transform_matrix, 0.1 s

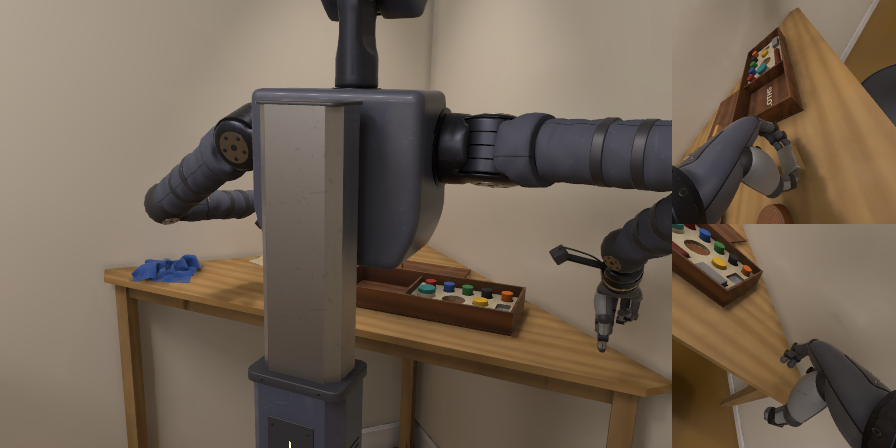R 291 -408 92, 0 0 -100, 100 0 0, 71, tips 15 4 124, 24 90 125, 6 90 125, -10 41 66, -21 39 60. L 453 325 39, 0 1 -100, -26 96 1, 39, tips 15 -19 124, 23 -73 125, 6 -73 125, -10 -41 57, -22 -41 52. Base. Camera -849 -402 550, 87 42 -24, 44 -90 1
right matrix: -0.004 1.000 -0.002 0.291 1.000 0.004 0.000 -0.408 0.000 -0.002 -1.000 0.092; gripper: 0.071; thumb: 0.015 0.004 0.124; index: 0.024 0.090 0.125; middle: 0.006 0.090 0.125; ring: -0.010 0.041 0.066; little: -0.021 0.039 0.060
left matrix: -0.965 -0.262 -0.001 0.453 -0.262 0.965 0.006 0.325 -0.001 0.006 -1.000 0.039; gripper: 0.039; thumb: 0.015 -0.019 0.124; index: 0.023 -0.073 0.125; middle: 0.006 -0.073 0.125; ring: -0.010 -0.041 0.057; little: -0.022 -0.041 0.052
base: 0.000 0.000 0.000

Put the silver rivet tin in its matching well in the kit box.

right matrix: -0.004 1.000 -0.001 0.291 1.000 0.004 0.000 -0.408 0.000 -0.001 -1.000 0.092; gripper: 0.070; thumb: 0.015 0.003 0.124
left matrix: -0.965 -0.262 -0.001 0.453 -0.262 0.965 0.006 0.325 0.000 0.006 -1.000 0.066; gripper: 0.025; thumb: 0.016 -0.037 0.120; index: 0.023 -0.064 0.123; middle: 0.006 -0.063 0.122; ring: -0.010 -0.042 0.056; little: -0.022 -0.041 0.051
